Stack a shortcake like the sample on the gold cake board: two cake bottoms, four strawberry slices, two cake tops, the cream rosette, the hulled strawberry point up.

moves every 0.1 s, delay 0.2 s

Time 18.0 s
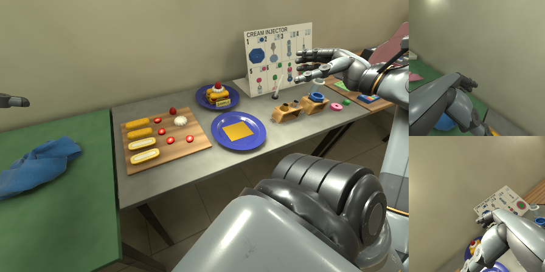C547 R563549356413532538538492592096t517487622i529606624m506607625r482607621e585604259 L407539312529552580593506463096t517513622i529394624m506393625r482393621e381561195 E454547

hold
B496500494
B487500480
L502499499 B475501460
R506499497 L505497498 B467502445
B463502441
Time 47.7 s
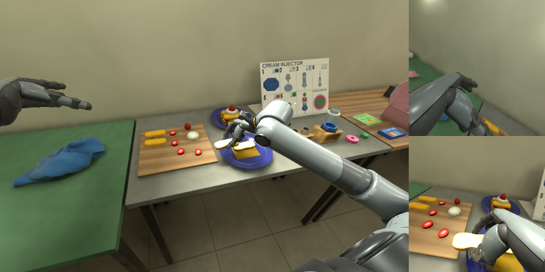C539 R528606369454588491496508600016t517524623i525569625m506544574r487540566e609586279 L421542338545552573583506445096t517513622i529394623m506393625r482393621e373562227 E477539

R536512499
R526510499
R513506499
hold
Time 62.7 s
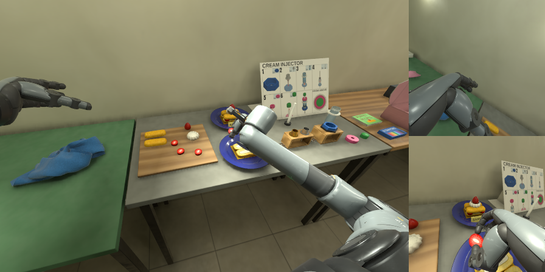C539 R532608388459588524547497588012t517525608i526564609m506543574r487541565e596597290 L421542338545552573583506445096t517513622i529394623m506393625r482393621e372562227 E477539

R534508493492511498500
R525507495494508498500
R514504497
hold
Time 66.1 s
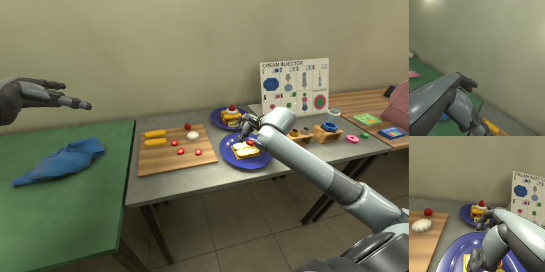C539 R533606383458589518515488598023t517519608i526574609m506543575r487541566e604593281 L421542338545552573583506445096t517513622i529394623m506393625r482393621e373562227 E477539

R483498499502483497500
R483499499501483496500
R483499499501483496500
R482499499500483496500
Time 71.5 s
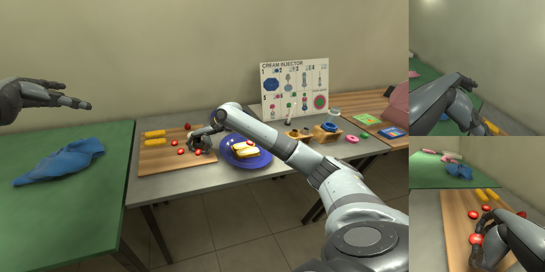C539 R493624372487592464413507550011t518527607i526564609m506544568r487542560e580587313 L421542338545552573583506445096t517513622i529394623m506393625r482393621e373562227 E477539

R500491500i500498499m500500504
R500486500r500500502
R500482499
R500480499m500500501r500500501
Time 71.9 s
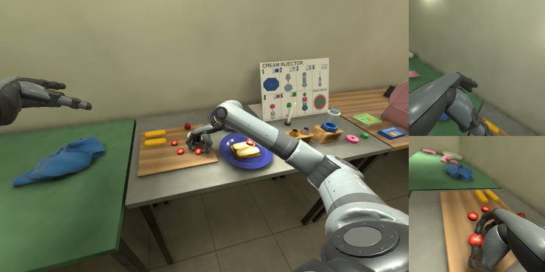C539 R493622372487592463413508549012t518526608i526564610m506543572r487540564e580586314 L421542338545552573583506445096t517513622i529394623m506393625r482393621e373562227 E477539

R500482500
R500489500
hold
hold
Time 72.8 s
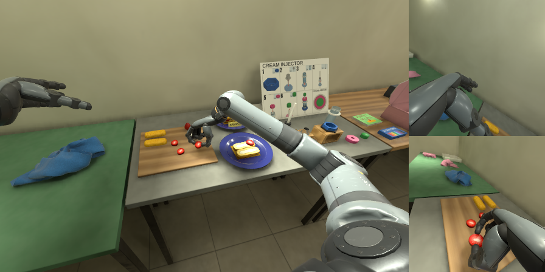C539 R494612372486593465414506551012t518526608i526564609m506543574r487541565e583583314 L421542338545552573583506445096t517513622i529394623m506393625r482393621e373562227 E477539

R527495504507515504500
R526497504505515504500
R525498505503516504500
R525499505501516503500
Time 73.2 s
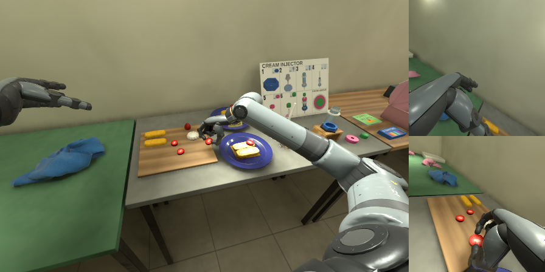C539 R505610375476595480426496567012t518526608i526564609m506543574r487541565e595581305 L421542338545552573583506445096t517513622i529394623m506393625r482393621e372562227 E477539

R526500504499516503500
R526501504497516502500
R526503504495516501500
R526504505494516501500
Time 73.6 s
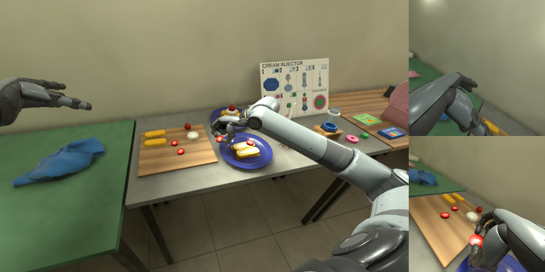C539 R516609377467594489445491583012t518526608i526564609m506543574r487541565e604579295 L421542338545552573583506445096t517513622i529394623m506393625r482393621e373562227 E477539

R526505505493515500500t499501499i500503500m500500501r500500501
R526506505492514498500
R522507504492511498500t500501500
R516506503494507498500
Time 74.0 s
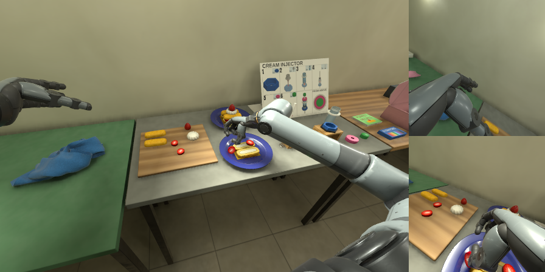C539 R529611380463592489470500595011t517526608i526564609m506543574r487540566e608577289 L421542338545552573583506445096t517513622i529394623m506393625r482393621e372562227 E477539

R509504502496503499500
hold
hold
hold
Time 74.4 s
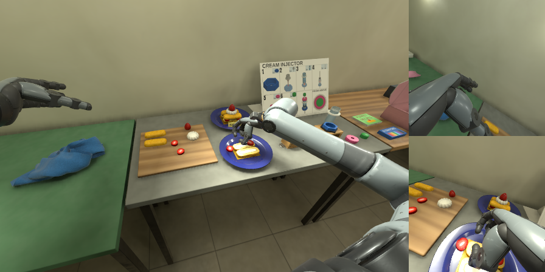C539 R535613381464592485479508597011t517527608i526566609m506543574r487541566e608576289 L421542338545552573583506445096t517513622i529394623m506393625r482393621e372562227 E477539

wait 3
Ri500501502
Rt499495506i500508509
Rt499482514i502522516
Rt500472515i503529513
Rt501469508i503529504
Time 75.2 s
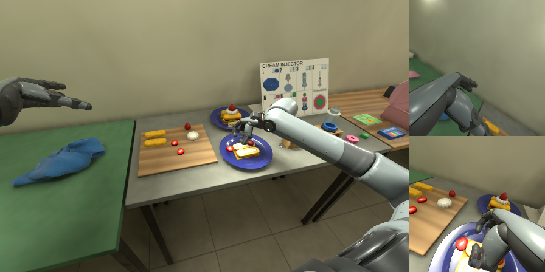C539 R535613381464592485478508597014t517526609i526569613m506543574r487541566e608576289 L421542338545552573583506445096t517513622i529394623m506393625r482393621e373562227 E477539

Rt501481502
Rt501489498
Rt500495498
hold
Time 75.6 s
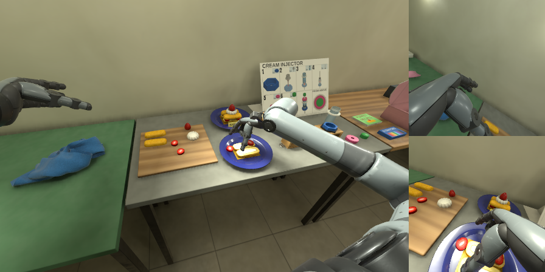C539 R535613381464592485478508597065t517492624i529604624m506543574r487541566e608576289 L421542338545552573583506445096t517513622i529394623m506393625r482393621e373562227 E477539

hold
R499499499500502500500t500506502i500497501
R499497499501503499500t499512502i499492501
R498496499501504499500t500514502i499489501
R498496498500505500500i499488500
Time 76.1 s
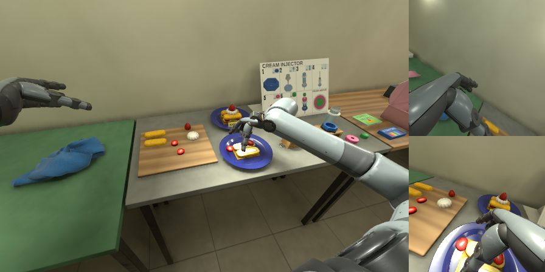C539 R535613380464592485480508598069t517488622i529605624m506543574r487541566e608576289 L421542338545552573583506445096t517513622i529394623m506393625r482393621e373562227 E477539

R498497498500506500500i499488500
R497497498501507499500t500502500i499488500
R497497498500507499500i499488500
R497497498500507499500t499502498i499495500
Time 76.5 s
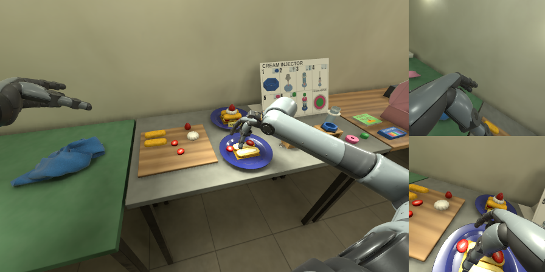C539 R534611380463592489487507599047t517503625i527589625m506543574r487541566e609576288 L421542338545552573583506445096t517513622i529394623m506393625r482393621e373562227 E477539

R497497498501507499500t500507499i500495500e501497500
R497498498501507500500t500510500
R497498498500507500500t500501500i500499500
R497499498500507499500t500505500i499491499m500500499r500500499
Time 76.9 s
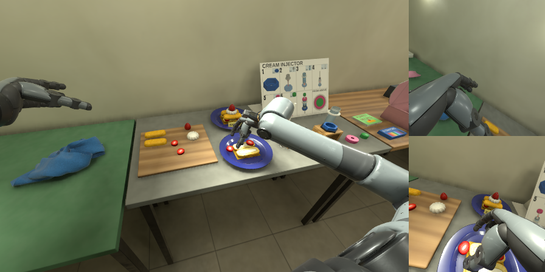C539 R533610379464593493498506600039t517506624i526579625m506543574r487541566e609575288 L421542338545552573583506445096t517513622i529394623m506393625r482393621e373562227 E477539

R496499498500506499500t500499500i500499500m500500501r500500501
R496499497500506499500t500503500i500501500
R496499497500507499500t499500500r500500501
R496500498501507500500t500504500
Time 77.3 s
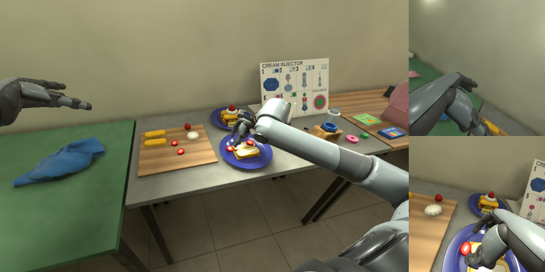C539 R531609379464593497509506599030t517512624i526573625m506543574r487541566e608576289 L421542338545552573583506445096t517513622i529394623m506393625r482393621e373562227 E477539

R496501498501505500500
R496501498500504499500
R497501499500504499500
R498501499500503500500
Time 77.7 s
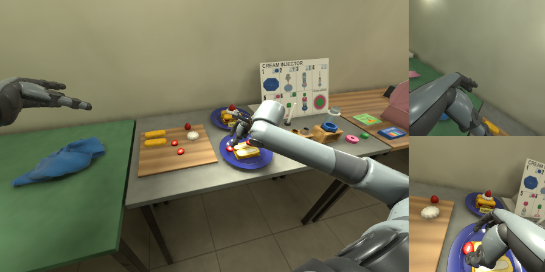C539 R529609378465594502518505598029t517514624i526577625m506543575r487540567e607577290 L421542338545552573583506445096t517513622i529394623m506393625r482393621e373562227 E477539

R499500499
hold
hold
R499512500
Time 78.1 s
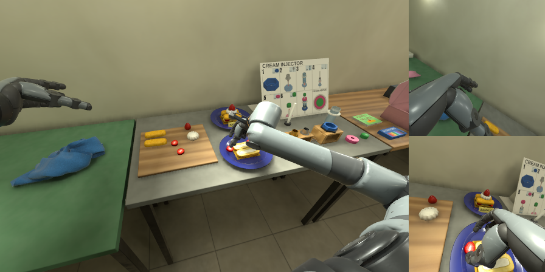C539 R528610378466594503522505597028t517515624i526577625m506543575r487540567e607578291 L421542338545552573583506445096t517513622i529394623m506393625r482393621e373562227 E477539

R498522500
R499523500
R500519500
R500514499
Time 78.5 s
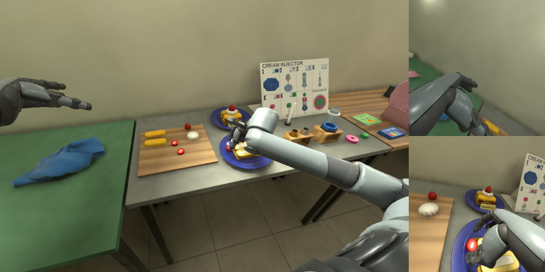C539 R528616377466594503522505597028t517515624i526577625m506543575r487540567e606580290 L421542338545552573583506445096t517513622i529394623m506393625r482393621e373562227 E477539

R500509499
R500505500
hold
Rt499500500
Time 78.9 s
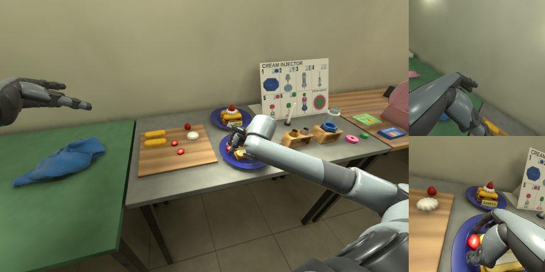C539 R528620378465594503522505597028t518515624i526577625m506543575r487540567e606583290 L421542338545552573583506445096t517513622i529394623m506393625r482393621e372562227 E477539

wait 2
R500503500 L499500501
R499501500t499503500i500497500
Rt499508500i499495500
R501501500t500510500e501496501
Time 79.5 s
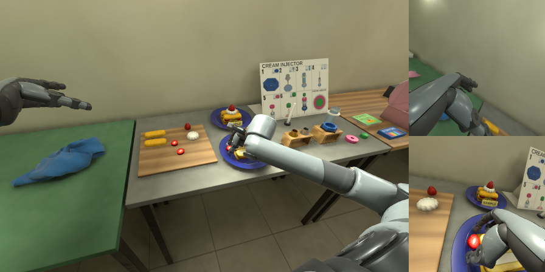C539 R528620378465594503522506597028t517515624i526577625m506543575r487540567e606583290 L421542338545552573583506445096t517513622i529394623m506393625r482393621e372562227 E477539

Rt500505500i499495500
R500500500t500504500i499495500
Rt500501500i500498500m500500499
Rt500505499i500497499m500500498r500500498
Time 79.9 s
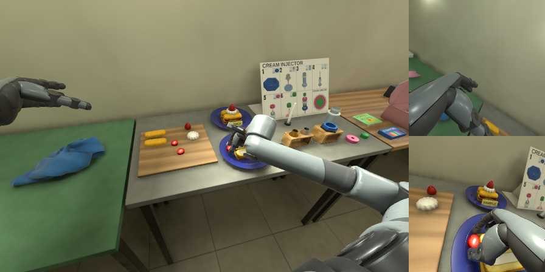C539 R528620377466594503522505597017t517523624i526570625m506543575r487540567e606582290 L421542338545552573583506445096t517513622i529394623m506393625r482393621e373562227 E477539

Ri500496499m500500497r500500497
Rt500504499m500500497r500500497 L501500500
Rm500500497r500500497
Rm500500497r500500497
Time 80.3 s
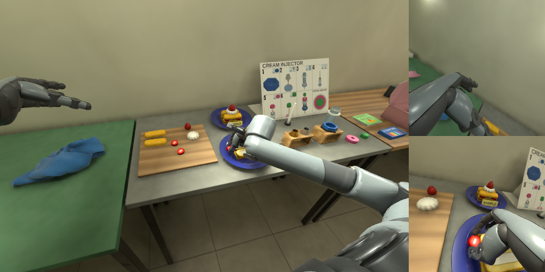C539 R528620377466594503522505597012t517527623i525567624m506543573r487541565e606582290 L421542338545552573583506445096t517513622i529394623m506393625r482393621e373562227 E477539

Rt500502500
hold
Ri500499500
R500499500
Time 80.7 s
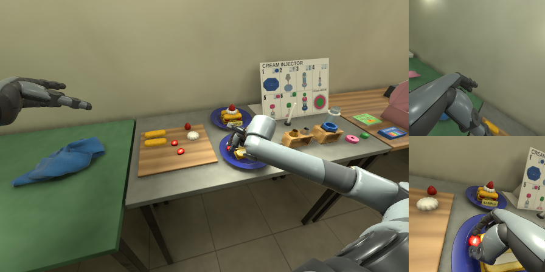C539 R528620377466594503522505597010t517528623i525566624m506543570r487541562e606582290 L421542338545552573583506445096t517513622i529394623m506393625r482393621e373562227 E477539

R500498500
R500497500r500500501
R500495500t500499500i500501500m500500501
R500491500t500499500m500500502r500500502
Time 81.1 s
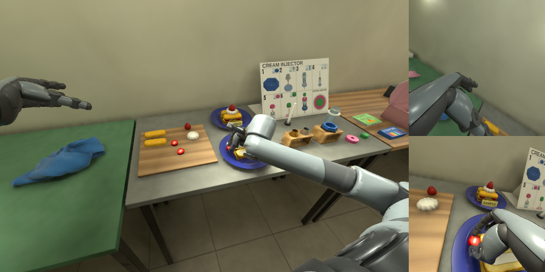C539 R528620377466594503522505597009t517529623i525565624m506543569r487541561e606582290 L421542338545552573583506445096t517513622i529394623m506393625r482393621e373562227 E477539

R500486500t500497501i500502501m500500505r500500505
R500483500
R500481500
R500483500t500499500
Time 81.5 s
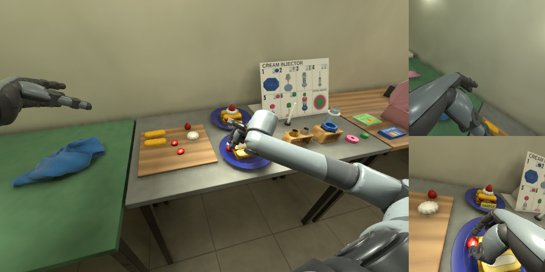C539 R528615377466594503522505597012t517527624i525567625m506543573r487540565e606580290 L421542338545552573583506445096t517513622i529394623m506393625r482393621e373562227 E477539

R500490500
R500496500
hold
hold
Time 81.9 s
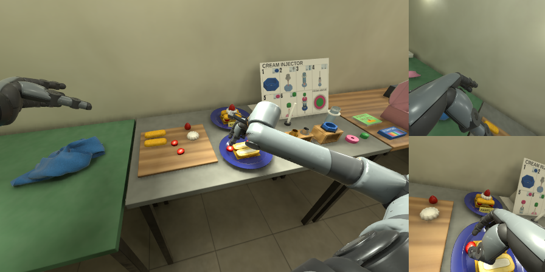C539 R528609378466594503522505597013t517525624i525567625m506543574r487541567e607578291 L421542338545552573583506445096t517513622i529394623m506393625r482393621e373562227 E477539

R501506500t500498500i500502500
R501512500t500493500i501508500
R501515500t500492500i501509500
R501514500
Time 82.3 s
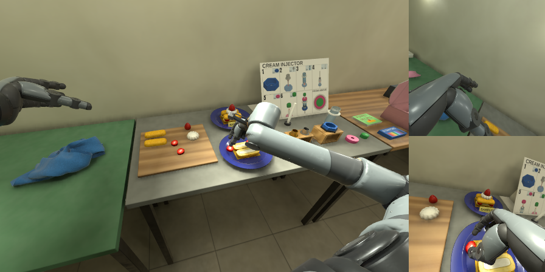C539 R528612377466594503522505597017t517523624i526570625m506543574r487541567e607579291 L421542338545552573583506445096t517513622i529394623m506393625r482393621e373562227 E477539

R500512500
R500510500
R500507500t500499500
R500505500
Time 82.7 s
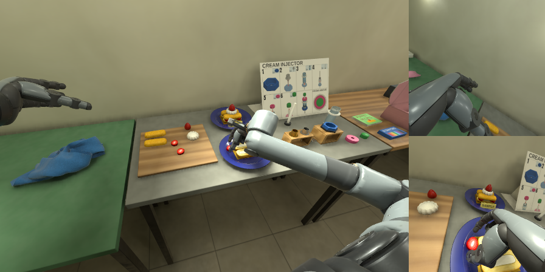C539 R528617377466594503522505597026t517517624i526576625m506543574r487541567e606580290 L421542338545552573583506445096t517513622i529394623m506393625r482393621e373562227 E477539

R500504500
R500504500
R500504500
R500504500
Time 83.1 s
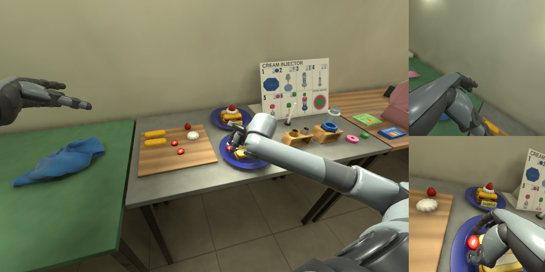C539 R528619378466594503522505597027t516517624i526576625m506543574r487541567e606582290 L421542338545552573583506445096t517513622i529394623m506393625r482393621e373562227 E477539

hold
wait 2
Rt500506500i499495500
R500501500
Ri499494500
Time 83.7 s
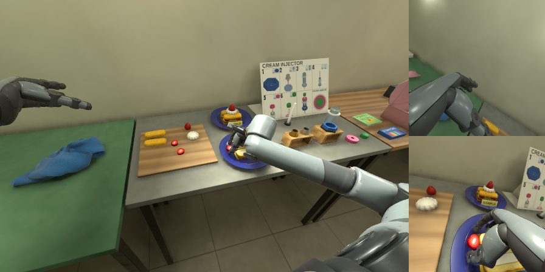C539 R528620378466594503522505597027t517517624i526576625m506543574r487541567e606582289 L421542338545552573583506445096t517513622i529394623m506393625r482393621e373562227 E477539

Rt500505500i499494500
Rt500504500
Ri500496499r500500499
Rt501508498i500492498m500500497r500500497
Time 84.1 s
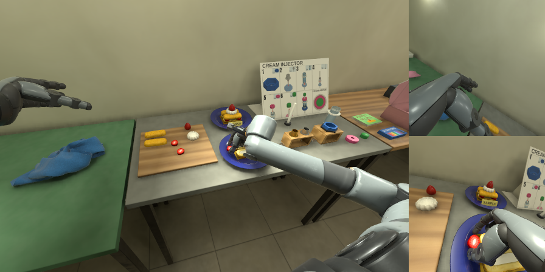C539 R528621378466594503522505597017t517523624i526569625m506543574r487541567e606582289 L421542338545552573583506445096t517513622i529394623m506393625r482393621e373562227 E477539

hold
Rm500500497r500500497
Ri500496499m500500497r500500497
R500501500i500498500m500500497r500500497
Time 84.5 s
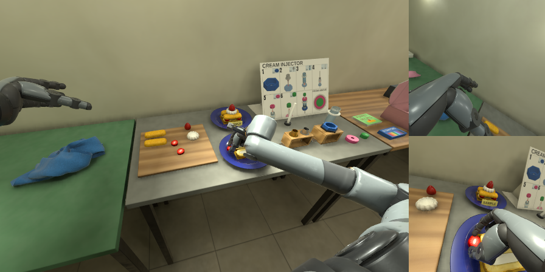C539 R528620378466594503522505597008t517529623i525562624m506543572r487541564e606582289 L421542338545552573583506445096t517513622i529394623m506393625r482393621e373562227 E477539

Rt500502500m500500497r500500497
Rt500501500m500500497r500501498
R500501500i500500501m500501499
Rt500500501m500500501r500500501
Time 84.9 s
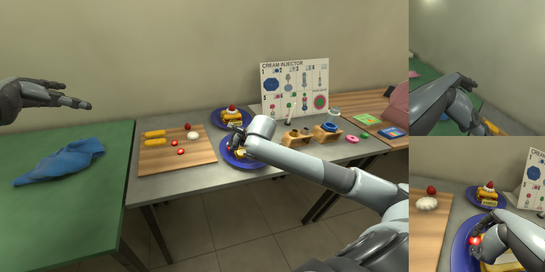C539 R528621378466594503522505597006t517530622i525561624m506544569r487541561e606582289 L421542338545552573583506445096t517513622i529394623m506393625r482393621e373562227 E477539

Rm500500503r500500502
Rm500500503r500499503
Rt500502500i500499500m500500503
Rr500500502
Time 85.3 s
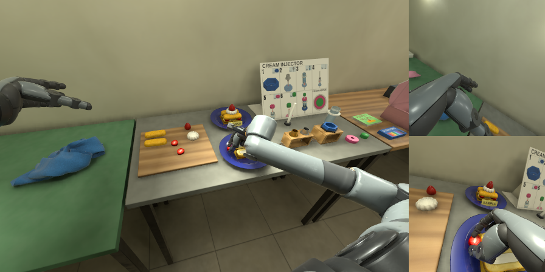C539 R528620378466594503522505597007t517529623i525561625m506544569r487541561e606583289 L421542338545552573583506445096t517513622i529394623m506393625r482393621e373562227 E477539

Rm500500502r500500502
hold
hold
Rm500500501r500500501
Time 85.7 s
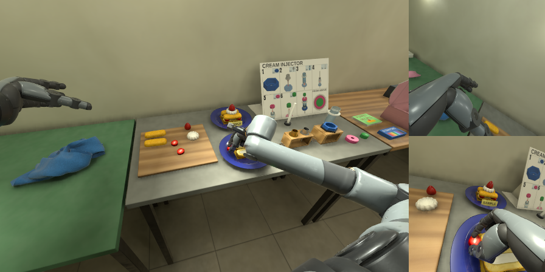C539 R528620378466594503522505597006t517529624i525561625m506544572r487541565e606583289 L421542338545552573583506445096t517513622i529394623m506393625r482393621e373562227 E477539

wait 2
R500500500
R500497500
R500496500t501500500i500502500m500500501
R500496500t500501500i500501500r500500501
R500495500t500495500i501507500m500500501
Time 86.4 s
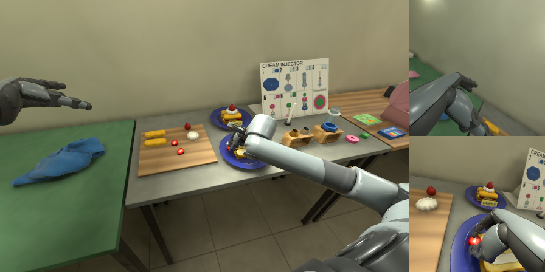C539 R528620378466594503522505597006t517530624i525561625m506544573r487541565e606582289 L421542338545552573583506445096t517513622i529394623m506393625r482393621e373562227 E477539

R500493500t500489500i501512500m500500501r500500501
R501489499t500487500i501513500e502491502
R503484499t500491500
R507483500
